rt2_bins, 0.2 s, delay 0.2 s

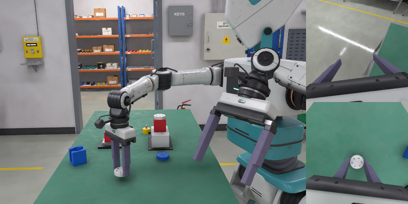R 595 -77 37, 0 0 -100, 30 -95 0, 52. L 473 353 223, 52 14 -84, 26 -97 0, 128. Base. Camera 820 850 521, -34 -91 -24, -93 36 -2

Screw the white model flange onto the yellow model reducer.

0 125 104 149 128 129 167 174 128 128 128 128 128 128 0 128 128 128
